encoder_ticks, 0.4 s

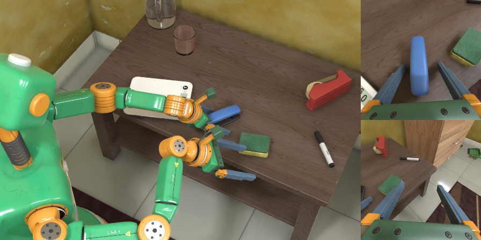R joints 80 17 -69 85 26 -85 -113, 576 -86 538, 81 -11 -57, -14 -99 -1, 80. L joints 70 15 -64 58 -148 70 52, 594 143 417, 63 12 -77, 20 -98 0, 80. Torso joints 286. Camera 213 -711 1683, 17 57 -80, 94 -33 -3
2955,2243,1258,3011,2349,1084,765,80,2840,2223,1321,2713,362,2843,2643,80,286

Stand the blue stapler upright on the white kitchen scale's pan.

2954,2243,1258,3008,2349,1086,764,80,2837,2216,1320,2690,361,2824,2637,80,286
